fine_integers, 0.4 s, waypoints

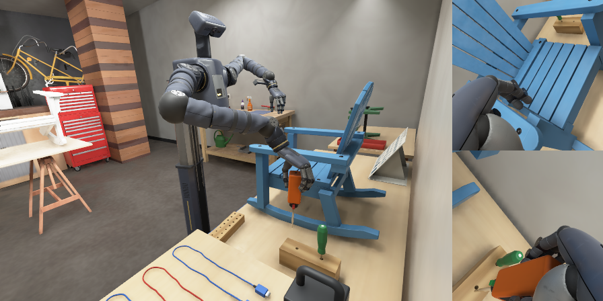R 531 -350 307, -5 -13 -99, 100 -8 -4, 38, tips 15 17 125, 20 68 125, 3 71 126, -13 69 122, -28 66 109. L 352 275 474, 0 0 -100, -67 74 0, 73, tips 15 -3 125, 23 -90 126, 6 -91 125, -10 -40 66, -22 -40 59. Base. Camera 593 -1062 664, -38 87 -30, 92 38 -7
53119,-35047,30744,22533,20913,-1884,3751,1451,1728,12460,1985,6842,12538,318,7116,12565,-1297,6902,12196,-2796,6611,10928,35163,27459,47373,-11233,29336,20,7298,1482,-286,12484,2332,-9049,12560,595,-9119,12541,-1001,-4049,6630,-2170,-3959,5928,0,0,0

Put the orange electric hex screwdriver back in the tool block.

54774,-37135,27290,24870,17958,-1924,2229,1357,4733,11659,1984,5726,12242,422,6133,12210,-1214,6271,12043,-2788,6597,10926,35123,27483,47375,-11233,29338,12,7279,1486,-205,12485,2327,-9034,12560,592,-9104,12540,-1003,-4067,6604,-2144,-3945,5896,2,0,-3
